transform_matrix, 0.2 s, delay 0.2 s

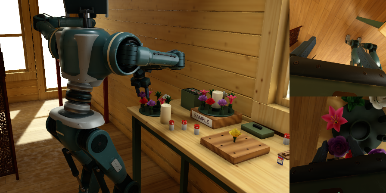R 448 36 90, 30 4 -95, 17 -98 1, 52. L 381 439 296, 0 0 -100, 0 -100 0, 110. Base. Camera -777 -1066 595, 71 63 -30, 67 -75 1
right matrix: 0.937 0.174 0.303 0.448 0.169 -0.985 0.043 0.036 0.306 0.011 -0.952 0.090; gripper: 0.052
left matrix: 1.000 0.001 0.000 0.381 0.001 -1.000 0.000 0.439 0.000 0.000 -1.000 0.296; gripper: 0.110
base: 0.000 0.000 0.000

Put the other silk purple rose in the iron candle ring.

right matrix: 0.937 0.174 0.304 0.448 0.169 -0.985 0.043 0.035 0.306 0.011 -0.952 0.069; gripper: 0.049
left matrix: 1.000 0.000 0.000 0.381 0.000 -1.000 0.000 0.439 0.000 0.000 -1.000 0.296
